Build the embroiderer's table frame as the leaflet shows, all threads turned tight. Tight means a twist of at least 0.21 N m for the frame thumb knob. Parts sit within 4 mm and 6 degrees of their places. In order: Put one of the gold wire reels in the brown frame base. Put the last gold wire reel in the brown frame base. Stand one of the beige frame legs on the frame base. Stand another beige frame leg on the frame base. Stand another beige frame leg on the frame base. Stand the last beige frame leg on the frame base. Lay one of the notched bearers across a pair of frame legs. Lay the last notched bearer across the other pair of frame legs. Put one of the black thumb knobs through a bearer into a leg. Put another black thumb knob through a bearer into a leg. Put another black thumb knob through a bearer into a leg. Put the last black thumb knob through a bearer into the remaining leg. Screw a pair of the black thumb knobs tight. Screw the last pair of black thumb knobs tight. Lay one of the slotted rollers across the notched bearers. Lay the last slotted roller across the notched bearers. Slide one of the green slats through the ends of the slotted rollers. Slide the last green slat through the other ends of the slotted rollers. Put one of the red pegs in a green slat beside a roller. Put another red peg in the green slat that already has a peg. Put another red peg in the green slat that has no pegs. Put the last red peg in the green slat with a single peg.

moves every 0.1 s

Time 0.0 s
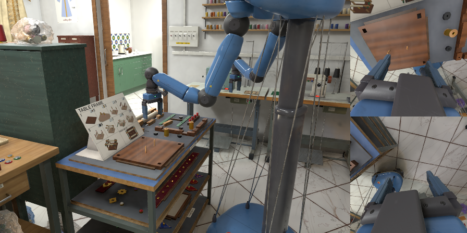C517 R610613767500600500573500569094e629570691 L464613606500600500573500569094e534579579

hold
L506503499501500501500
L516508499501500503500
L528518498502500506500
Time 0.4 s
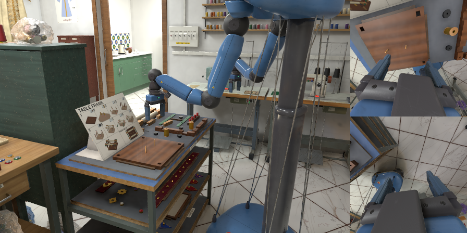C517 R610613767500600500573500569094e629570691 L468616606497600501573502569094e538581577

L537528497504500508500
L545536495504500508500
L552541492504500507500
L555542489503500504500
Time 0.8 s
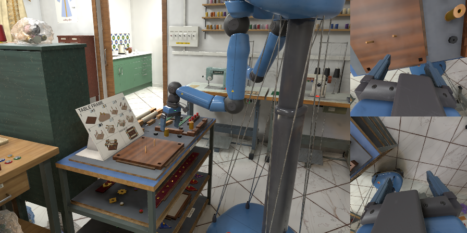C517 R611613767500600500573500569094e629570691 L489633603486599507572506569094e565585566

L555542487502500502500
L555543486501500500500
L556543484500500497500
L555543483499500496500
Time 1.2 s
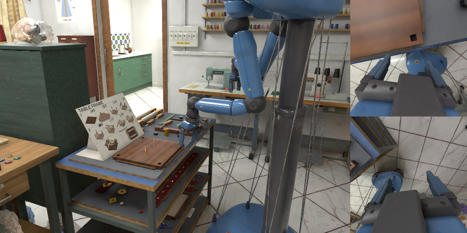C517 R610613767500600500573500569094e629570691 L514652597487599507572504569094e587580553

L554545482498500495500
L552548482498501494500
L549551482497501494500
L542553484497500494500
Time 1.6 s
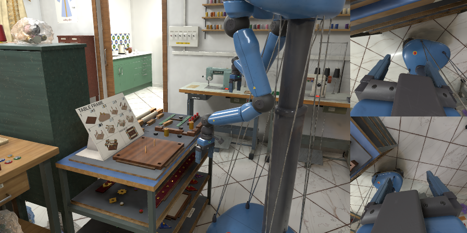C517 R611613767500600500573500569094e629570691 L537674589496600503573501569094e593576543

L533556486497500495500
L522552491498500497500
L513544495499500498500
L506534497
